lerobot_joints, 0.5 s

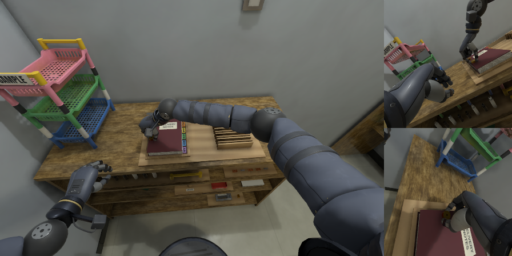R joints 72 8 -89 71 68 -46 8, 580 111 63, 0 0 -100, 53 85 1, 9, tips 15 30 124, 16 64 126, 7 45 69, -10 42 62, -22 41 56. L joints -7 78 -45 140 -41 -52 107, 406 248 102, 55 -14 -82, -83 4 -56, 8, tips 15 -35 124, 21 -58 126, 4 -58 125, -12 -59 122, -28 -61 109. Torso joints 702. Base. Head -8 48. Camera 128 -10 611, 66 -9 -75, -13 -99 0
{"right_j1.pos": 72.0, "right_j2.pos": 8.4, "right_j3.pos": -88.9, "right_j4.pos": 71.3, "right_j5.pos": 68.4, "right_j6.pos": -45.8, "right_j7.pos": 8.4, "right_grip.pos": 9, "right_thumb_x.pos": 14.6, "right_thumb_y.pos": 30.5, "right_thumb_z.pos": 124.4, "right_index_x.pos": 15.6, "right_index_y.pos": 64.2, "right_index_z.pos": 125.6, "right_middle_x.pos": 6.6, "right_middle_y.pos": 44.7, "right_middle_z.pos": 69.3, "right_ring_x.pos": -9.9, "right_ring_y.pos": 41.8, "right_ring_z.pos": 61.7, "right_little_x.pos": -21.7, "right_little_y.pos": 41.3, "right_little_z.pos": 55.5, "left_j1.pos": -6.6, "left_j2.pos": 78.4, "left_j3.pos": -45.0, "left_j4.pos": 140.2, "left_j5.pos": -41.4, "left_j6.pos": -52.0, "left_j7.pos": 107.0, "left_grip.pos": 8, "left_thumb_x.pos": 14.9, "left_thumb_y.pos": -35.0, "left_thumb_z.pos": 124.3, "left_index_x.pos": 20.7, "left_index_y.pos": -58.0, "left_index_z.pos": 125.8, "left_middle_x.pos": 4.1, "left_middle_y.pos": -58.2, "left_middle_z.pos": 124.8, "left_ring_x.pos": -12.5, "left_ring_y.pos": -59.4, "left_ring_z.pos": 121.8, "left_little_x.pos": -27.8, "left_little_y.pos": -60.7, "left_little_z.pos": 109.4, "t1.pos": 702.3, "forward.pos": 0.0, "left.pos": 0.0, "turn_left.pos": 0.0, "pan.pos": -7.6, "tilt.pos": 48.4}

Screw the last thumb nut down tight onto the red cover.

{"right_j1.pos": 72.0, "right_j2.pos": 8.4, "right_j3.pos": -88.9, "right_j4.pos": 71.4, "right_j5.pos": 68.3, "right_j6.pos": -45.9, "right_j7.pos": 8.5, "right_grip.pos": 16, "right_thumb_x.pos": 7.0, "right_thumb_y.pos": 27.1, "right_thumb_z.pos": 124.5, "right_index_x.pos": 22.3, "right_index_y.pos": 67.5, "right_index_z.pos": 125.6, "right_middle_x.pos": 6.6, "right_middle_y.pos": 44.7, "right_middle_z.pos": 68.5, "right_ring_x.pos": -9.9, "right_ring_y.pos": 41.7, "right_ring_z.pos": 61.4, "right_little_x.pos": -21.3, "right_little_y.pos": 41.3, "right_little_z.pos": 55.1, "left_j1.pos": -6.6, "left_j2.pos": 78.4, "left_j3.pos": -45.0, "left_j4.pos": 140.2, "left_j5.pos": -41.4, "left_j6.pos": -52.0, "left_j7.pos": 107.0, "left_grip.pos": 8, "left_thumb_x.pos": 14.8, "left_thumb_y.pos": -35.4, "left_thumb_z.pos": 124.2, "left_index_x.pos": 21.0, "left_index_y.pos": -57.1, "left_index_z.pos": 125.0, "left_middle_x.pos": 4.1, "left_middle_y.pos": -58.1, "left_middle_z.pos": 125.2, "left_ring_x.pos": -12.5, "left_ring_y.pos": -60.0, "left_ring_z.pos": 121.7, "left_little_x.pos": -27.7, "left_little_y.pos": -60.7, "left_little_z.pos": 109.4, "t1.pos": 702.3, "forward.pos": -0.1, "left.pos": 0.0, "turn_left.pos": 0.0, "pan.pos": -7.6, "tilt.pos": 48.3}
